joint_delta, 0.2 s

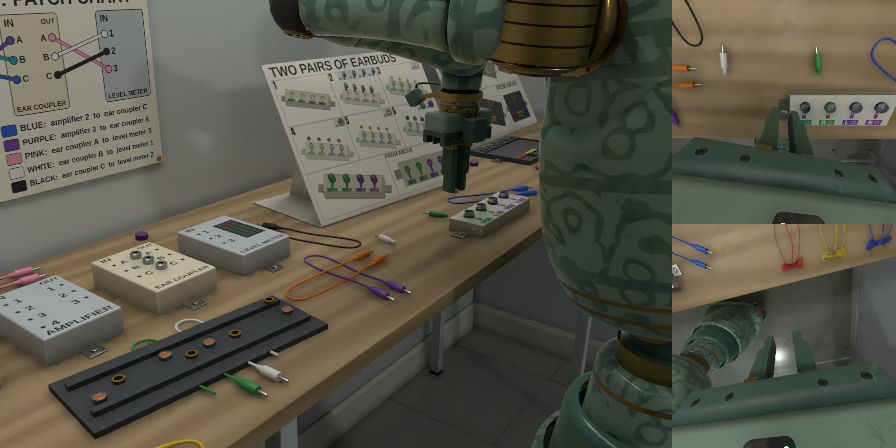R joints 125 100 -104 134 138 -124 63, 308 -414 193, 1 1 -100, 26 -97 -1, 25. L joints 104 22 -108 123 111 -89 128, 354 62 88, 0 2 -100, 2 -100 -2, 14. Torso joints 286. Base. Camera -367 832 405, 76 -55 -35, -59 -81 0

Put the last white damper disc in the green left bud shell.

R500500500501501500500500 L473439500453477513506499 B500500500
